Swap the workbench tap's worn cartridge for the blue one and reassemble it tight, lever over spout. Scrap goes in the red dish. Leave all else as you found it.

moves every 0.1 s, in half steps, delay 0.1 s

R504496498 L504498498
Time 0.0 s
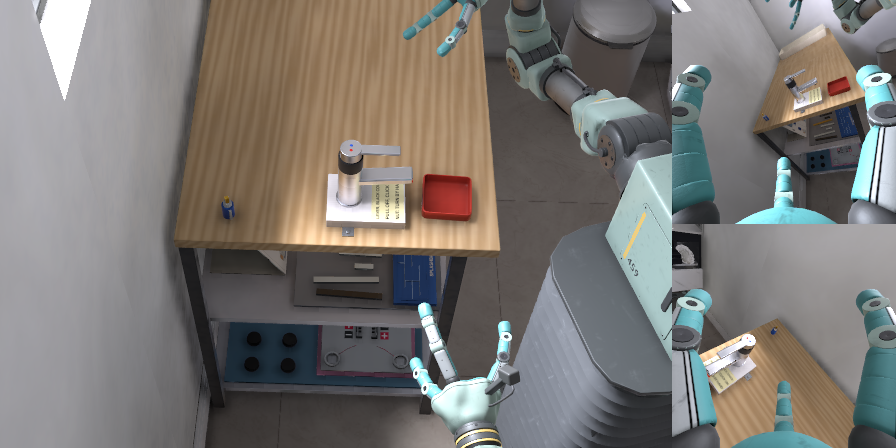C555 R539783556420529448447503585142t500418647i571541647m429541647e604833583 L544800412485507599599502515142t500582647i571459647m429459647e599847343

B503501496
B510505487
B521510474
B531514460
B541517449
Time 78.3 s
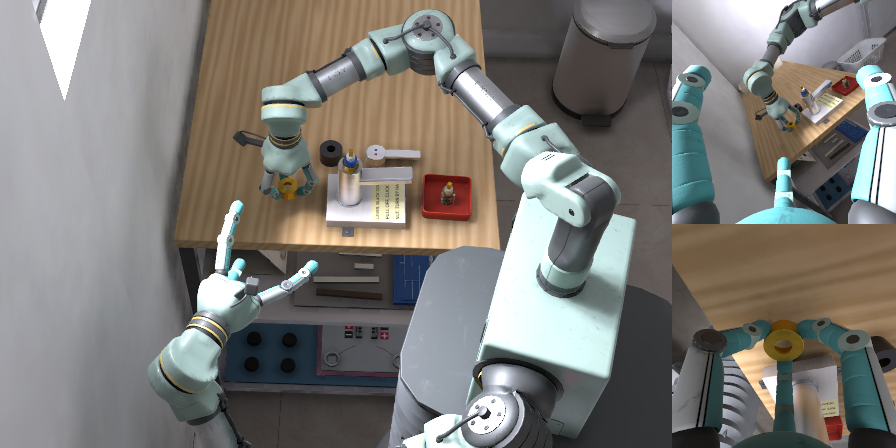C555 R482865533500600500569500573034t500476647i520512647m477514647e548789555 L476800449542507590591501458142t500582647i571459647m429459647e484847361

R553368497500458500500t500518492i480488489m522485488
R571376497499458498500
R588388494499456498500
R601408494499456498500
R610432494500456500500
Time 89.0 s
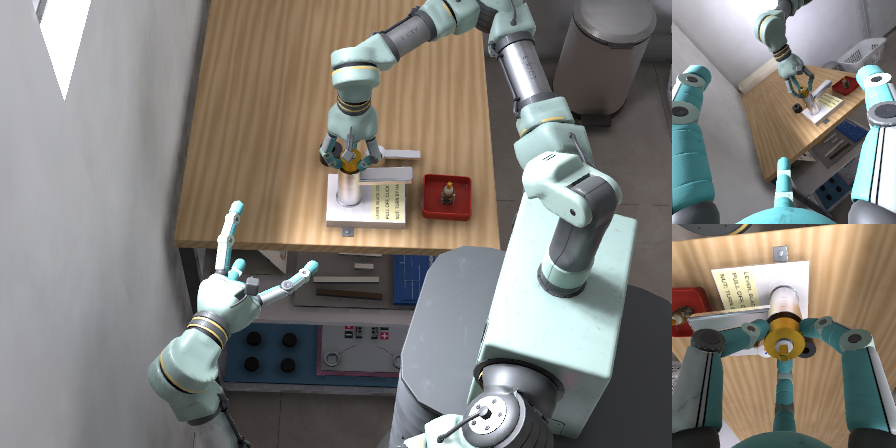C555 R512846532500600500433500574034t500475647i522512647m480513646e574778563 L476800449542507590591501458142t500582647i571459647m429459647e484847361

R501496497501640502500m513490494
R502496499501640502500
R502496499501640502500
R502496499499640503500t500514494i483491492m514490493e496508500
R500496500499642503500t500513495i485491493m513491494
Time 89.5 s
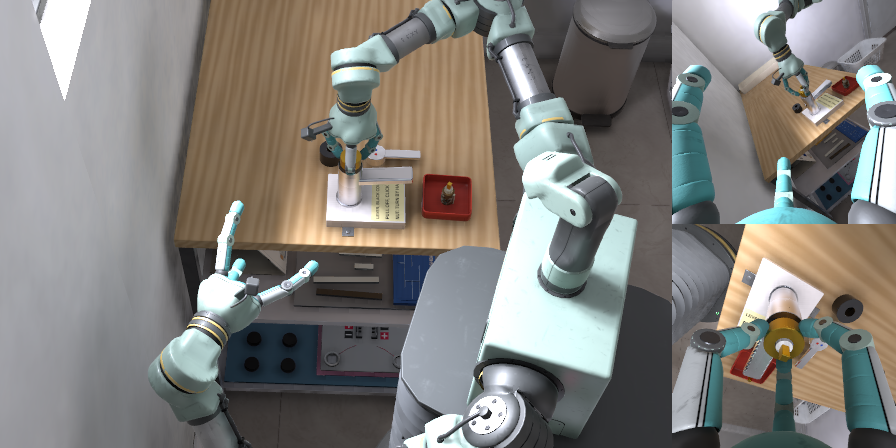C555 R512846532500600500527500596034t500475647i522512647m479512647e574780564 L476800449542507590591501458142t500582647i571459647m429459647e484847361

R502496499499642503500t500514495i484490493m515491493
R502496499500642500500t500516493i482489491m517490491
R500496500500642500500t500518492i480488490m519488490
R500496500500640500500i479488489m520488489
R500496500501640502500t500518492
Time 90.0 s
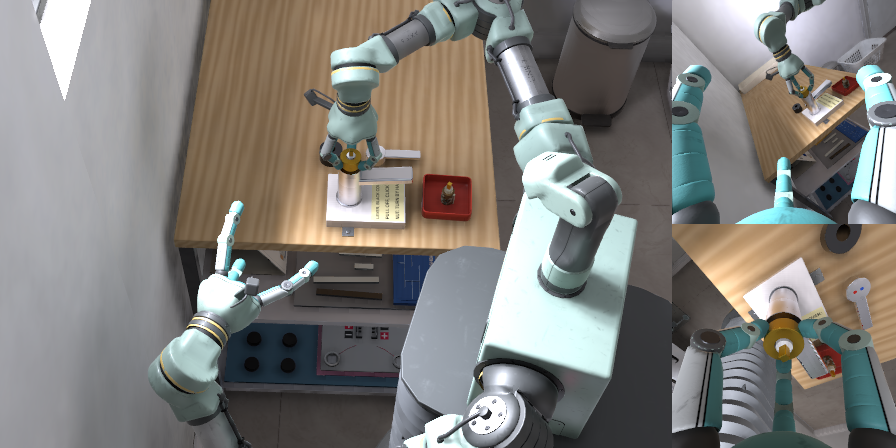C555 R512846532501600500597499526033t500475647i521513647m479512646e574783565 L475800449542507590591501458142t500582647i571459647m429459647e484847361

R502496499501640502500i480487489
R502496499501642502500
R502496499500642500500e496512502
R502496499498642501500
R502496499500640500500
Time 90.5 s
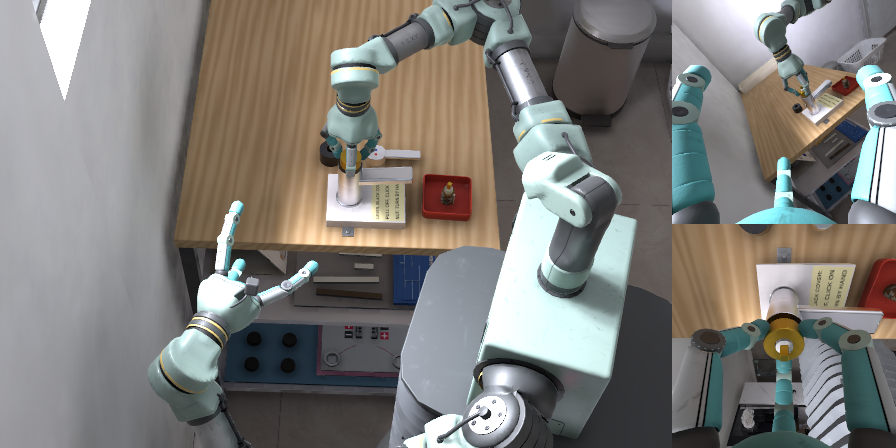C555 R512847532501600500572499431033t500475647i521513647m479512646e574787565 L475800449542507590591501458142t500582647i571459647m429459647e484847361

R502496499501640502500
R502496499501640502500
R502496499501642502500
R502496499498642501500t500516494i482488491m517488491e496512500
R502496499498642501500t500518492i480487489m519486489
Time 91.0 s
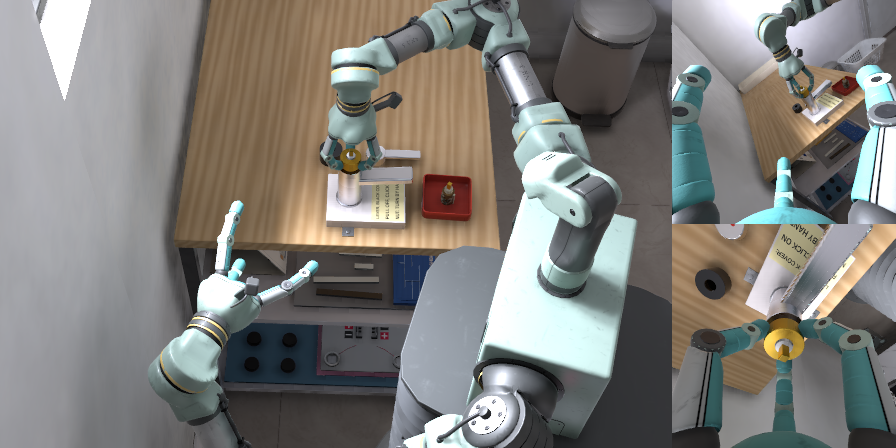C555 R512847532500600500478500402033t500475647i522513647m479513646e574791566 L476800449542507590591501458142t500582647i571459647m429459647e484847361

R502496499498640501500t500513495i486490493m513490493
R502496499500640500500
R502496499500628500500t500507498i492495497m507495497
R502496499500608500500t500501500i499500500m501500500
R502496499500574500500t500499500i500501500m499501500
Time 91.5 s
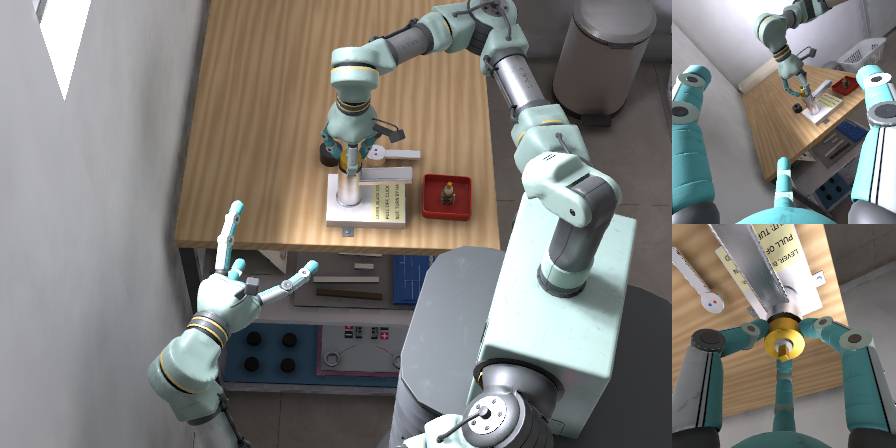C555 R512847532500600500407500462035t500474647i523513647m479513647e573794566 L476800449542507590591501458142t500582647i571459647m429459647e484847361

R504496498500536500500t500498500i501501500m498501500
R501498497500500500500t500496499i502502499m497501499
R501498497500470500500t500494499i504503499m495502499
R501498497500438500500m495502500
R501496497500404500500t500498500
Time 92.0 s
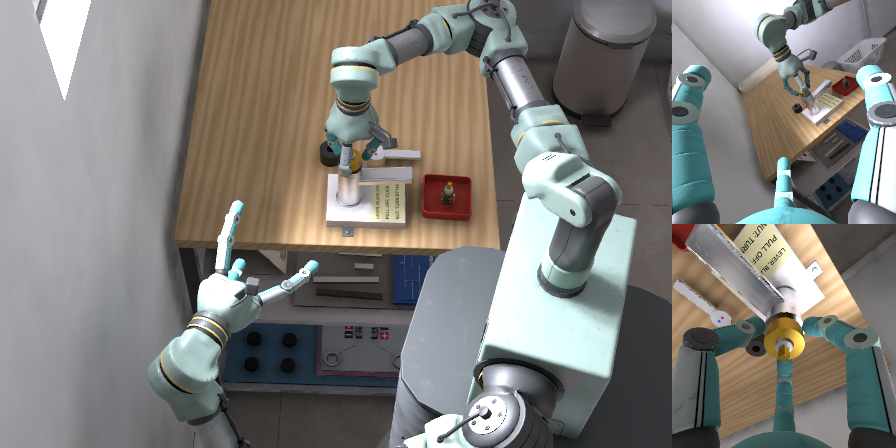C555 R512847532500600499407500463047t500468646i527516647m474516646e573794566 L476800449542507590591501458142t500582647i571459647m429459647e484847361

R504496498502378499500
R504498498502364499500e499478498
R503498496502360499500
R501498497500358500500
R501496497500358500500
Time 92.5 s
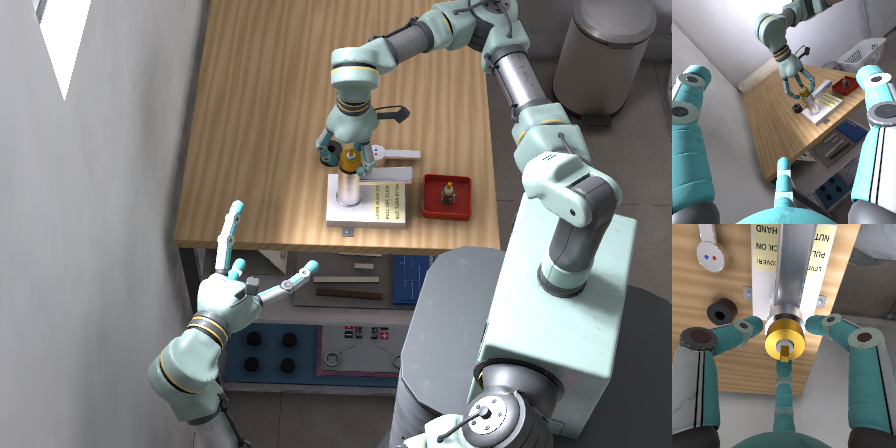C555 R512847532500600500476500403049t500468646i528516647m472516646e574790565 L476800449542507590591501458142t500582647i571459647m429459647e484847361

R502496499500358500500
R502496499502358499500
R502498499502358499500
R501498497502358499500e493478495
R501496497500358500500
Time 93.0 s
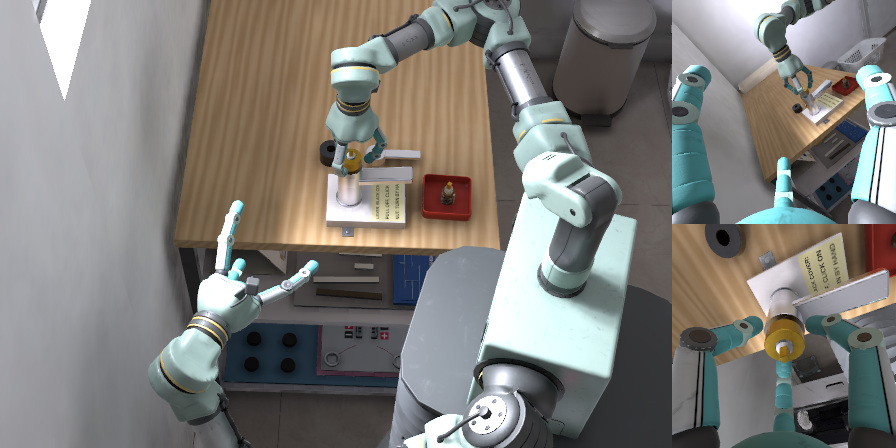C555 R512847532500600500572500430049t500468646i528516647m472516646e574787565 L476800449542507590591501458142t500582647i571459647m429459647e484847361

R503496496500358500500
R504496498500360500500
R504498498502360499500
R502498499502358499500
R501498497502358499500
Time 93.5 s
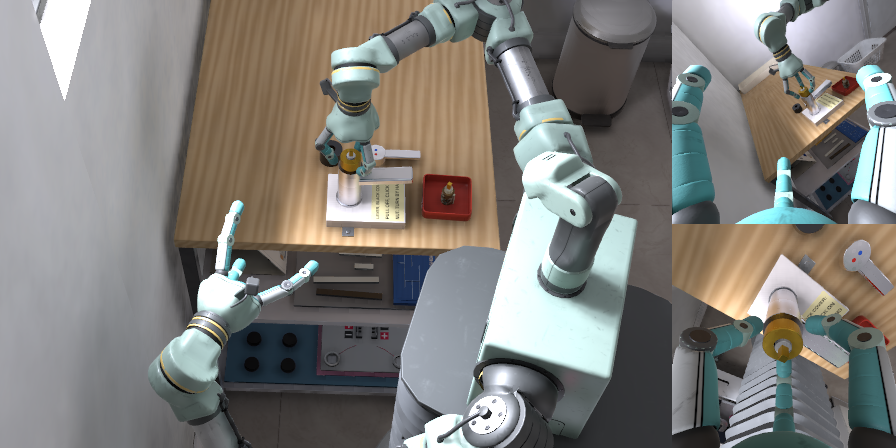C555 R512847532500600500597500525049t500468646i528516647m472516646e574783565 L476800449542507590591501458142t500582647i571459647m429459647e484847361

R501496497500358500500
R501496497500358500500e494480494
R502496499500358500500
R502498499502360499500
R502498499502360499500
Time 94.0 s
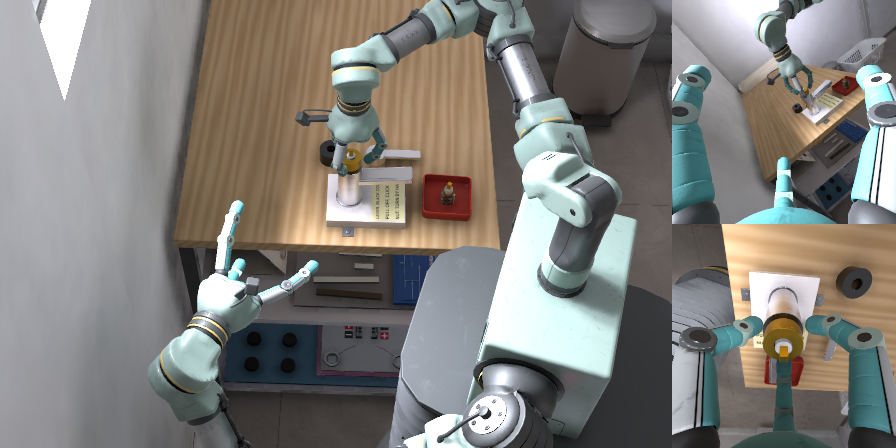C555 R512847532500600500527500596049t500468646i528516647m472516646e575780564 L476800449542507590591501458142t500582647i571459647m429459647e484847361

R501496497502358499500
R504496498499358498500
R504496498499358498500
R502498499500358500500
R501498497502372499500t500505500i496498500m504498500
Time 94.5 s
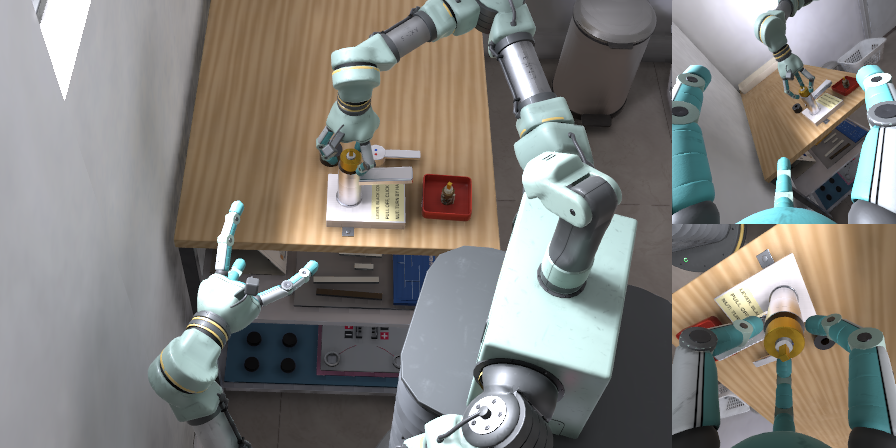C555 R512847532500600500431500573049t500468646i528516647m472516646e575778563 L476800449542507590591501458142t500582647i571459647m429459647e484847361

R501498497502398499500
R501496497502432499500t500505500i496498500m504498500
Rt500505500i496498500m504497500
R502496499500486500500t500505500i496498500m504497500
Rt500499500i496497500m504497500
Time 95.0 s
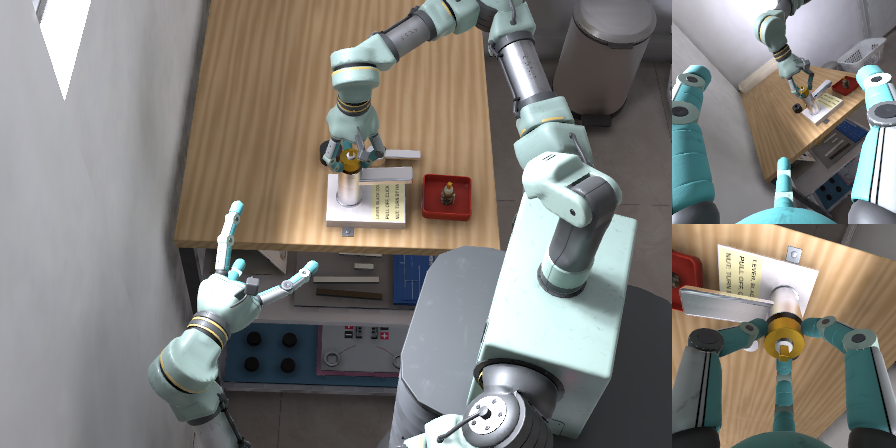C555 R512846532500600500405500532037t500474647i523514647m477513647e574776563 L476800449542507590591501458142t500582647i571459647m429459647e484847361

R502498499t500503499i497498499m503498499
Rt500510496i489493495m510494495
Rt500517493i482489491m517490491
Rt500518492i480488489m519489489
R501496497500514500500t500517493
R501496497500536500500m518489491e495496498
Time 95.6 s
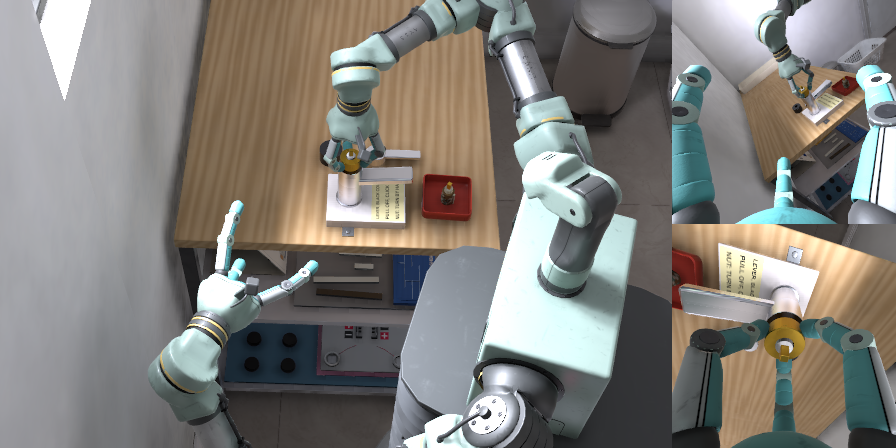C555 R512847532500600500406500533033t500475646i522513646m480512646e574777563 L476800449542507590591501458142t500582647i571459647m429459647e484847361

R501496497501568502500
R501496497501600502500
R501496497501624502500
R501496497498636501500
R502496499498640501500
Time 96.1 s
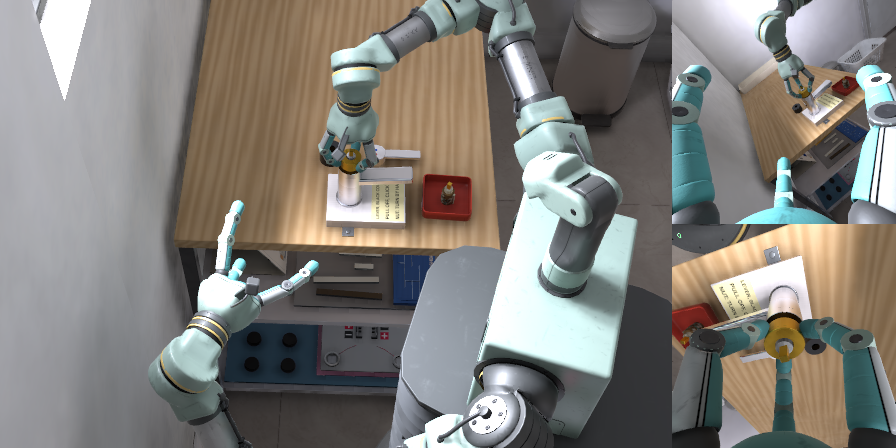C555 R512847532500600500449500586033t500475646i522513646m479512646e574778563 L476800449542507590591501458142t500582647i571459647m429459647e484847361

R502496499501640502500
R500496500501640502500e493508499
R499496498501640502500
R500496500501642502500
R500496500501642502500
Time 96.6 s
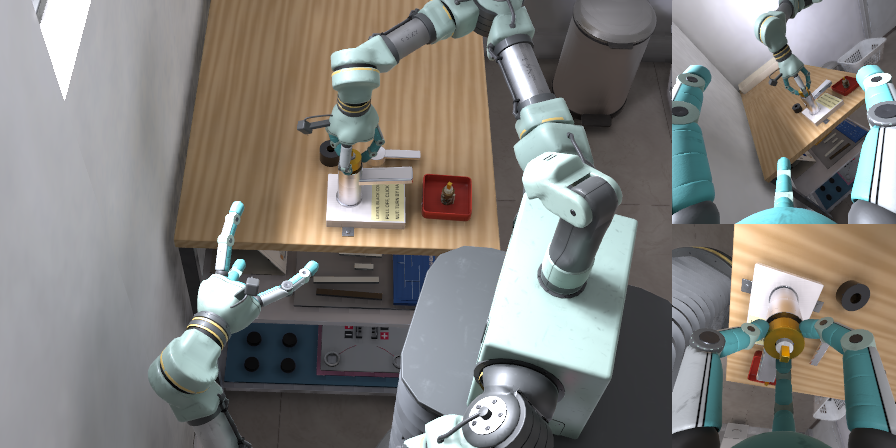C555 R512847532500600500547500588033t500475646i522513646m479511646e574781564 L476800449542507590591501458142t500582647i571459647m429459647e484847361

R500496500501642502500
R500496500499640503500
R500496500499640503500i482487490m519490490
R501496502501640502500e496512502
R501496502500642500500
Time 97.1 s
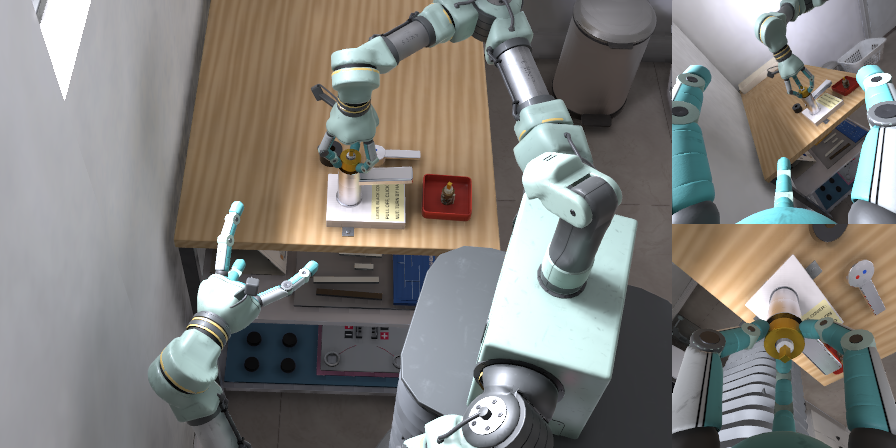C555 R512847531500600500600500506033t500475646i522513646m479512646e574784565 L476800449542507590591501458142t500582647i571459647m429459647e484847361

R501496502500642500500
R503496501500642500500
R503496501501642502500
R503496501501642502500e496510500
R503496501500642500500
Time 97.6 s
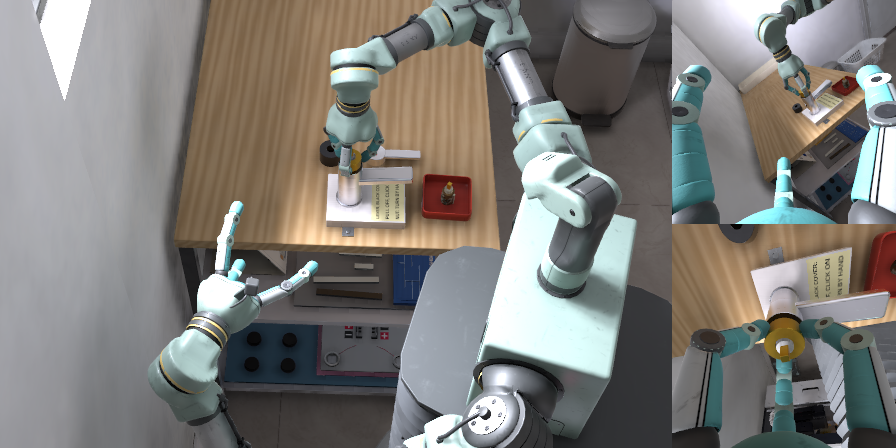C555 R512847532500600500556500417033t500476646i522513646m479512646e574788565 L475800449542507590591501458142t500582647i571459647m429459647e484847361

R503496501498640501500
R503496501498640501500
R504496500500640500500
R504496498500642500500
R504496498500642500500
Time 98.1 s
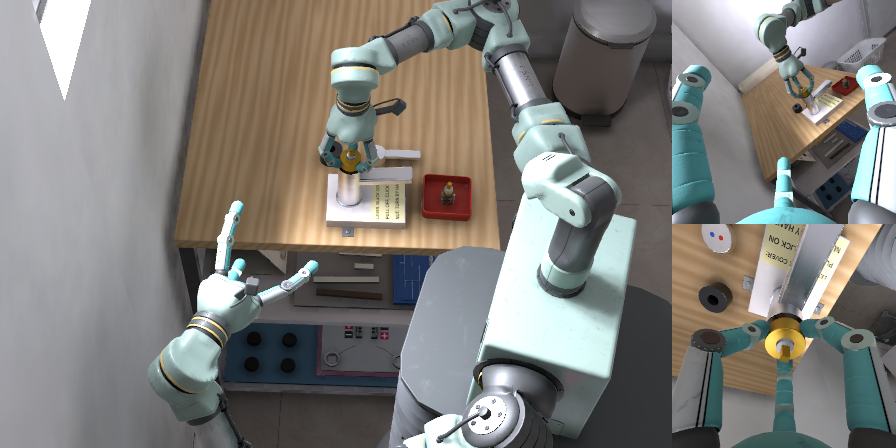C555 R512847532500600500459500409033t500476646i522513646m480513646e574791566 L475800449542507590591501458142t500582647i571459647m429459647e484847361

R504496498500642500500
R504496498498628501500t500508497i490493496m509494496
R503496496498608501500t500501500i499500500m500500501e498510501
R503496496500572500500t500499500i501501500m499501500
R503496496500536500500t500498500i502501500m498501500
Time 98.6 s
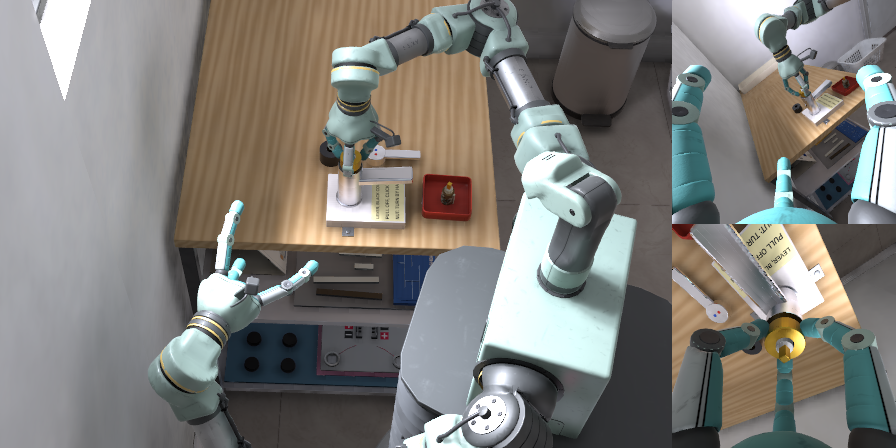C555 R512847532500600499404500473037t500474647i524514647m479514647e574794566 L476800449542507590591501458142t500582647i571459647m429459647e484847361

R501498497500500500500t500497499i503502499m497501499
R501498497500470500500t500495500i504502500m495502500
R502498499502438499500i502501500m495502500
R502498499502404499500t500497500i501501500
R501496497500378500500
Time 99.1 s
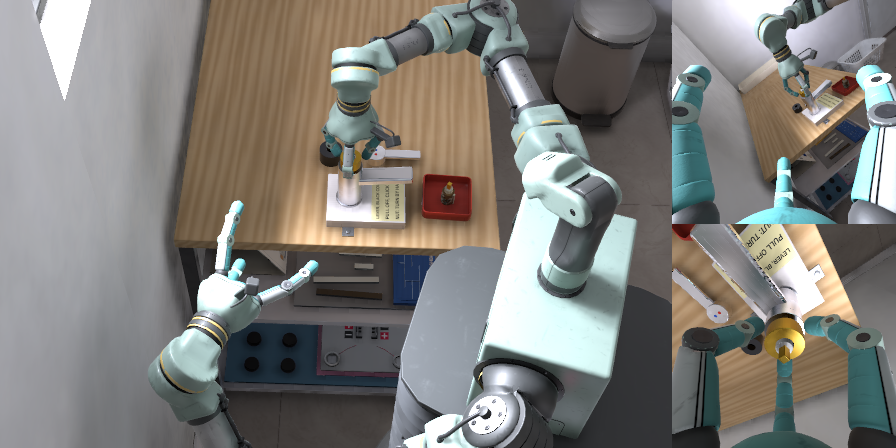C555 R512847532500600500414500450047t500469647i527516646m473516646e573793566 L476800449542507590591501458142t500582647i571459647m429459647e484847361

R501496497500364500500t500499500m499500500
R501496497500360500500
R502498499502358499500
R503498496502358499500
R501498497502358499500e496480497
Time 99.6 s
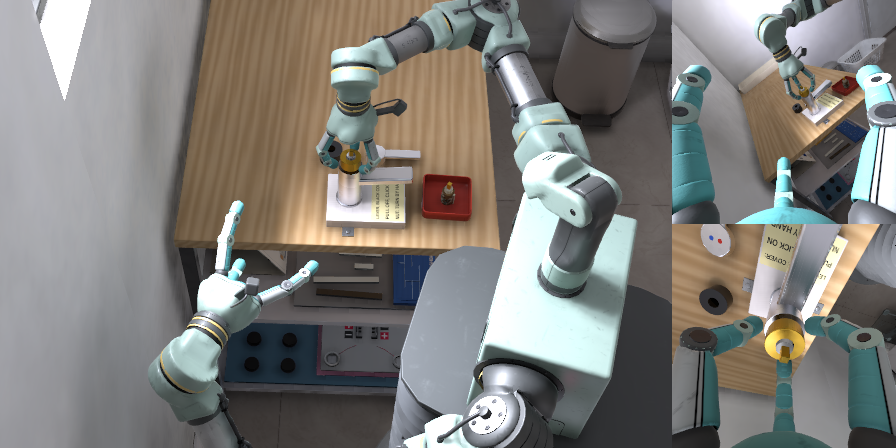C555 R512847532500600500497500400048t500468646i527516646m472516646e574790565 L476800449542507590591501458142t500582647i571459647m429459647e484847361

R501496497500358500500
R502496499500358500500
R502496499500358500500
R504498498502358499500
R503498496502360499500
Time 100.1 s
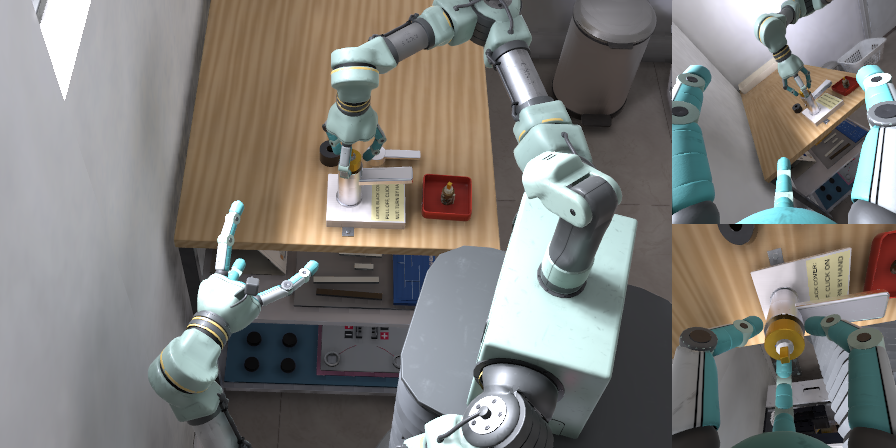C555 R512847532500600500584500446048t500468646i527516646m472516646e574786565 L476800449542507590591501458142t500582647i571459647m429459647e484847361

R501498497502360499500e495478496
R501496497500358500500
R502496499500358500500
R502496499500358500500
R504498498502358499500
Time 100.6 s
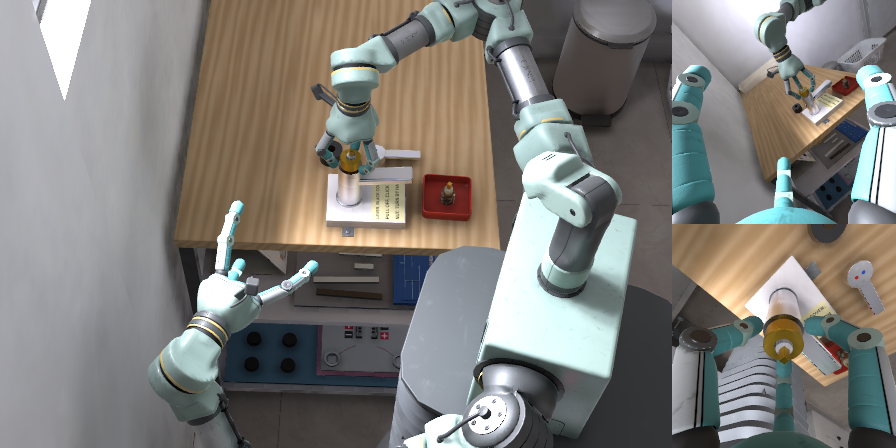C555 R512847532500600500589500545048t500468646i527516646m472516646e574783564 L476800449542507590591501458142t500582647i571459647m429459647e484847361

R502496499502358499500
R501496497502358499500
R501496497500360500500
R501498497500360500500e494482494
R504498498499360498500
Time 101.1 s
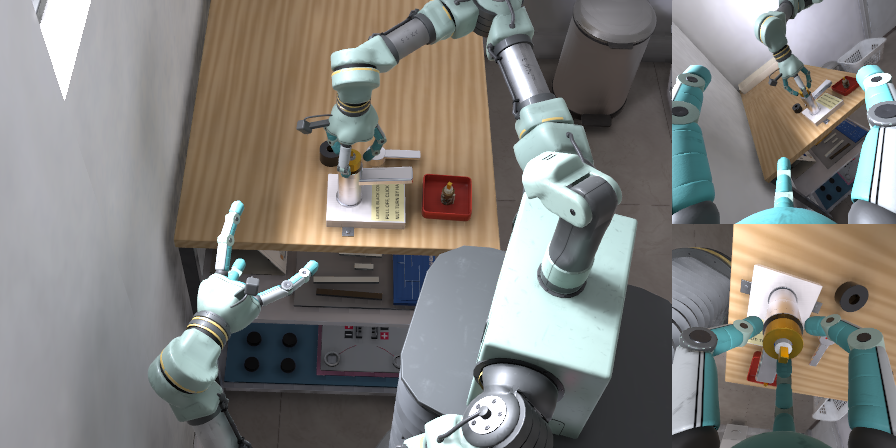C555 R512847532500600500508500600048t500468646i527516646m472516646e574780564 L476800449542507590591501458142t500582647i571459647m429459647e484847361

R502496499502358499500
R502496499502358499500
R501498497500358500500
R503498496500372500500t500505500i497498500m504498500
R502498499500398500500
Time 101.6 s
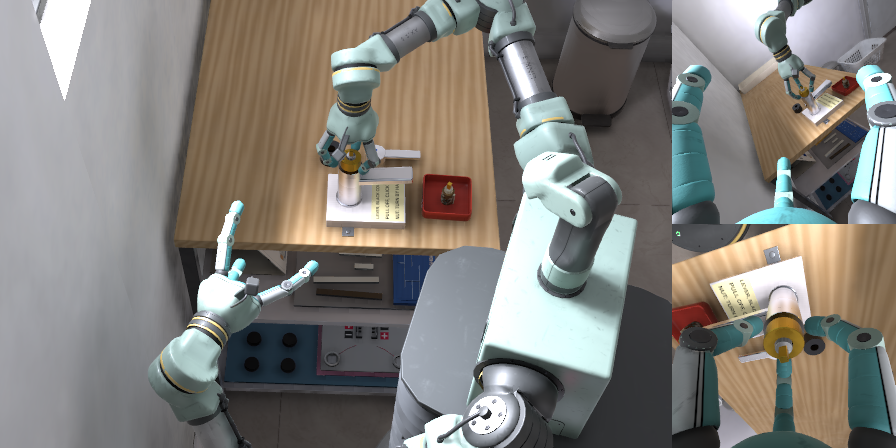C555 R512847532500600500419500559046t500469647i527516646m473516646e575777563 L476800449542507590591501458142t500582647i571459647m429459647e484847361

R502496499502432499500t500505500i497498500m504498500
R502496499502464499500t500505500i497498500m504497500
Rt500505500i497498500m504497500
Rt500499500i501500500m504498500
Rt500502499i499499500m501499500
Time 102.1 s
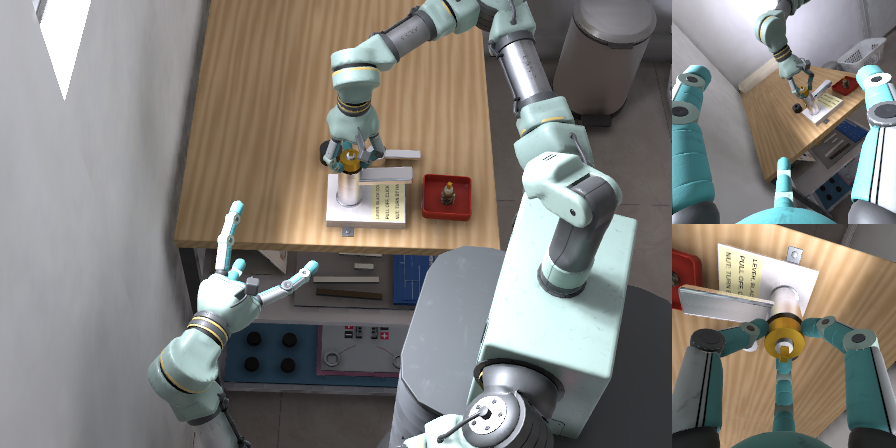C555 R512847532500600500405500531038t500473647i524514647m478513647e574776563 L476800449542507590591501458142t500582647i571459647m429459647e484847361

Rt500508497i491495497m508495497
R501498497500504500500t500514495i485491494m514492493
R501498497500524500500t500515494i483490492m516491492
R501498497500548500500t500518492i480488489m520489489
R501498497500576500500t500520491i476487487m523487487
R501496497498596501500t500520491i476487487
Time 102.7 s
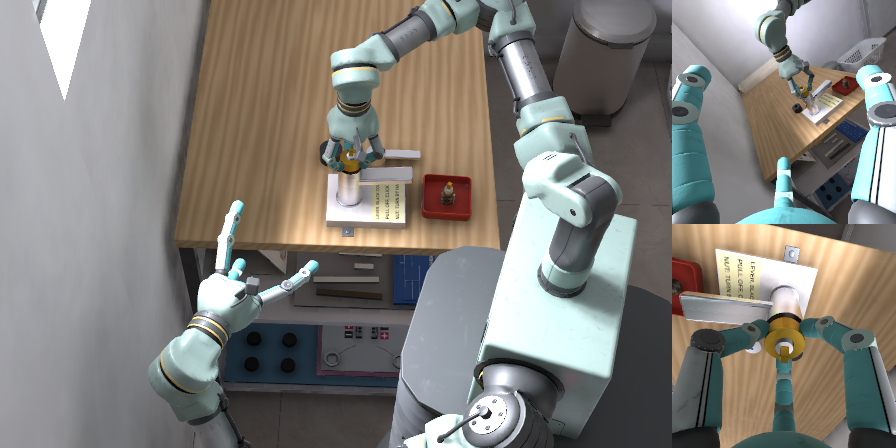C555 R512847532500600500412500547033t500476646i523513646m480512646e574777563 L476800449542507590591501458142t500582647i571459647m429459647e484847361

R501496497499608503500t500521490i475487486m524486486e496506500
R502496499501612502500t500522489i474485485m526485484
R501496497501612502500t500525488i471484482m528483482
R499496498500612500500t500527486i468482479m531482479
R500496500501612502500
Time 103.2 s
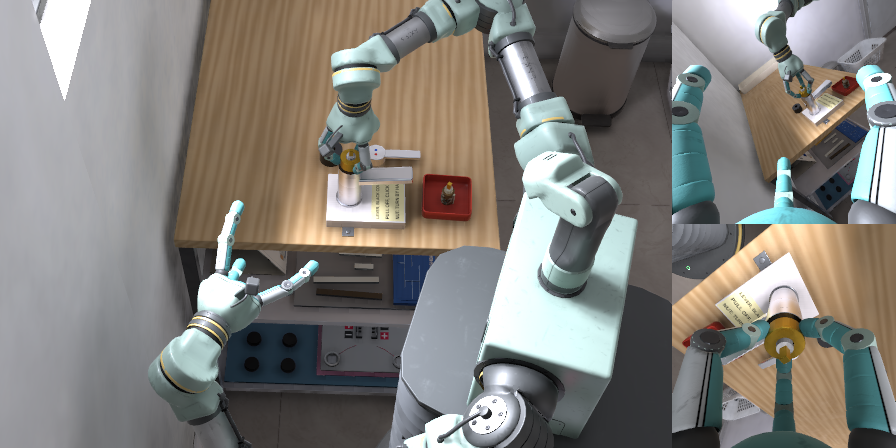C555 R512847532500600500470500595033t500476646i523512646m480512646e574779564 L476800449542507590591501458142t500582647i571459647m429459647e484847361

R500496500501614502500
R500496500501614502500
R500496500499614503500
R500496500499614503500e496508500
R500496500501614502500
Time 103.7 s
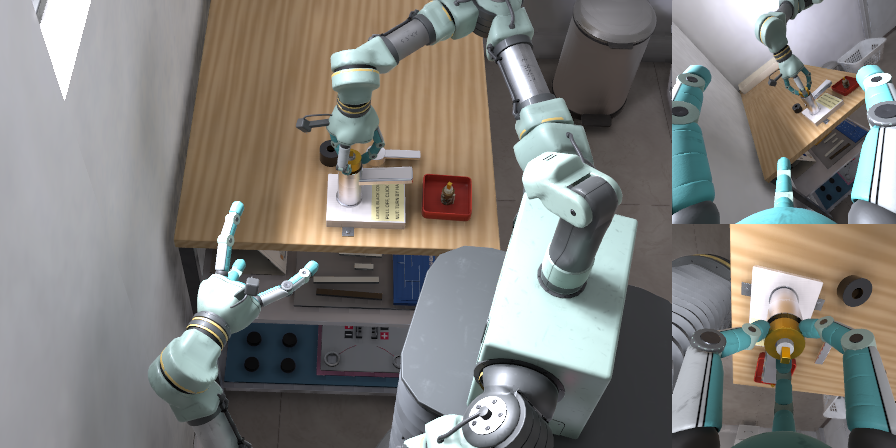C555 R512847531500600500550500587033t500476646i522512646m479511646e574782564 L476800449542507590591501458142t500582647i571459647m429459647e484847361

R501496502500614500500
R501496502500612500500
R501496502500614500500
R501496502501614502500
R501496502501614502500i467484480
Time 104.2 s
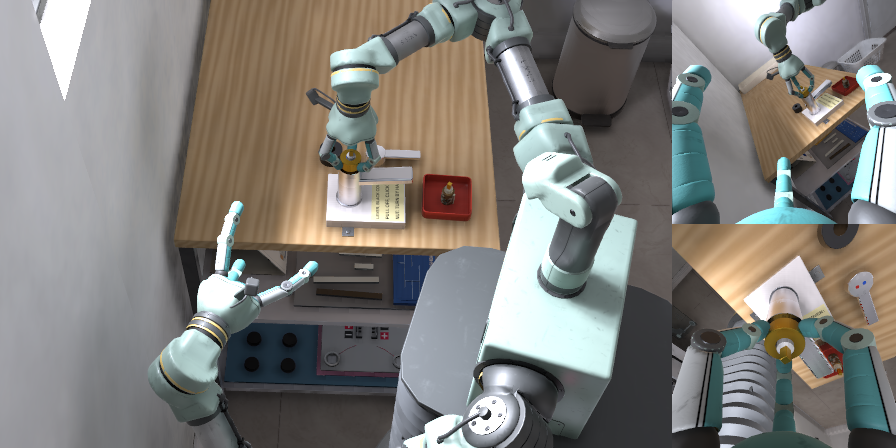C555 R512847531501600500597499523033t500476646i523511646m480513646e574784565 L475800449542507590591501458142t500582647i571459647m429459647e484847361

R503496501501614502500
R504498503500614500500i465487479m528477479e496508500
R503498496500466500500i465490479m526473478
Ri464495480m523468478
Ri464496480m522467478
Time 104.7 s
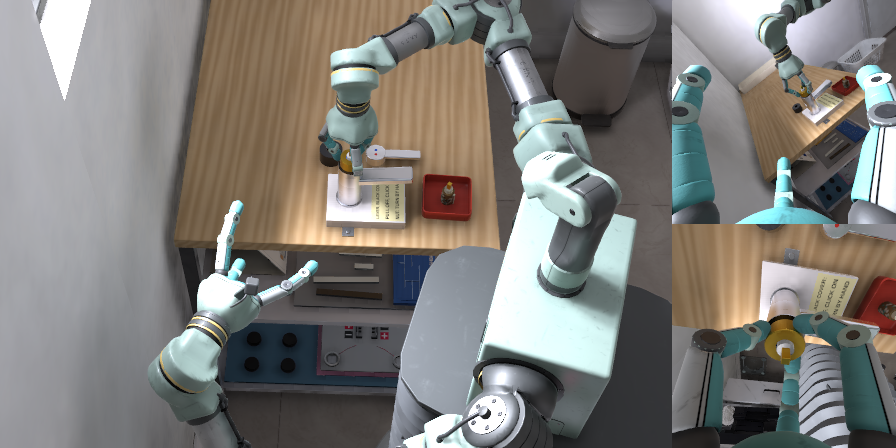C555 R512847532500600500595500469032t500477646i523506645m484519645e574785565 L475800449542507590591501458142t500582647i571459647m429459647e484847361

R502496495
Ri469490481
Rt500514494i485494493m518486491
R502496490500496500500t500500499i502498500m502501500
R502498490500494500500t500499500i503499500m501501500
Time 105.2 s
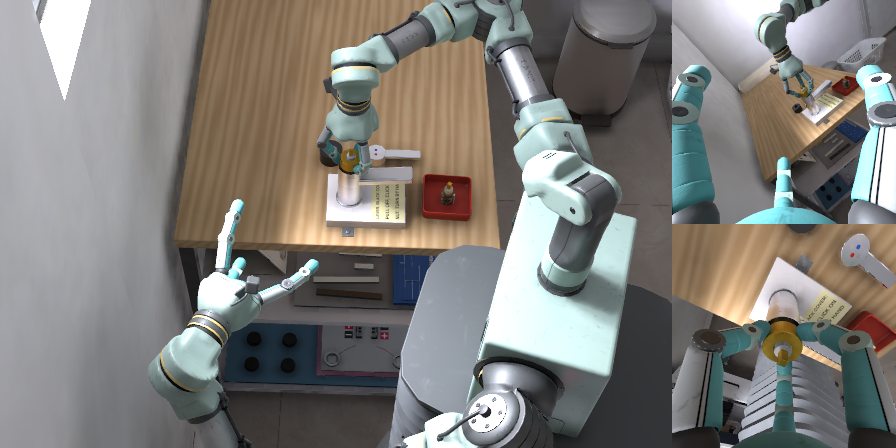C555 R512847532500600500600500496033t500476646i519512645m477515646e574784565 L476800450542507590591501458142t500582647i571459647m429459647e484847361

Rt500498500i503500500m499501500
R502488495500494500500t500497500i502501500m497502500
R503472496t500492500i506503500m493503500
R502450499500494500500t500490500i509506500m492503500
R502430499502490499500m493502500
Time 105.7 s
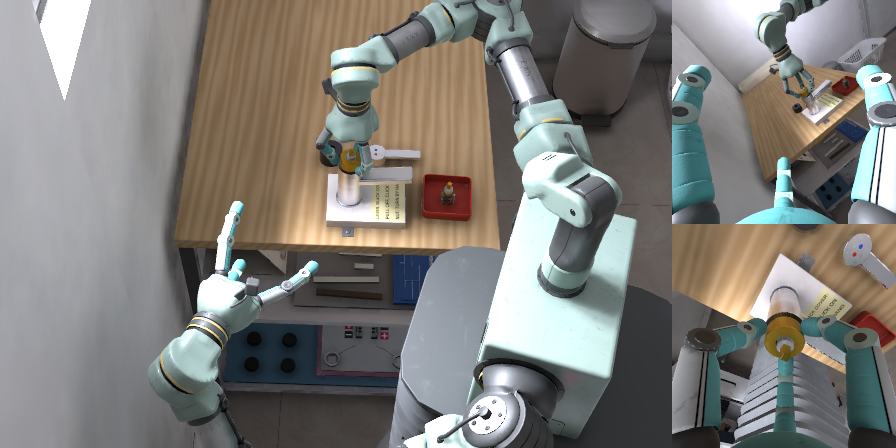C555 R512845531500600500600500500047t500469646i527514646m473518646e574783564 L475800449542507590591501458142t500582647i571459647m429459647e484847361

R499428507502486499500i504503501
R495440521502484499500
R489468547500484500500
R480500578500484500500
R476532601500484500500
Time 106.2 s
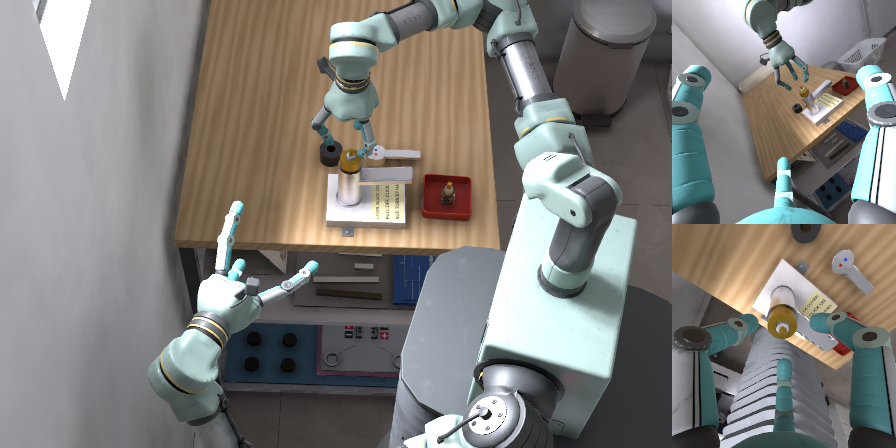C555 R511834536500600500600500510059t500463646i532519647m468519647e576778564 L476800449542507590591502458142t500582647i571459647m429459647e484847361

R473562607500484500500
R474588597502482499500
R479608581502482499500
R484618560502482499500
R490622541501484502500
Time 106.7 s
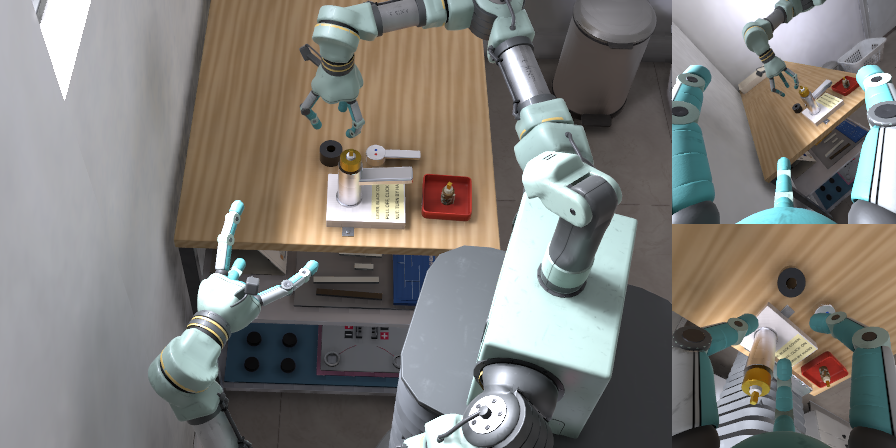C555 R505850557501600499597499522059t500463646i532518647m468519647e574786565 L476800449542507590591501458142t500582647i571459647m429459647e484847361

R496608522501486502500
R498586510501488502500
R501554502
R501526497
hold
